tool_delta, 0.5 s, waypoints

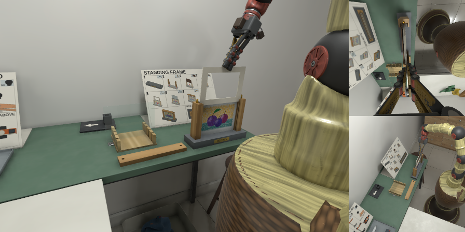R 206 58 754, -41 89 -20, 44 0 -90, 2. Base. Camera 1163, 1 35 94, 100 -3 0

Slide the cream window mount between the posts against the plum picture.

R536498573500501501498 B500500500
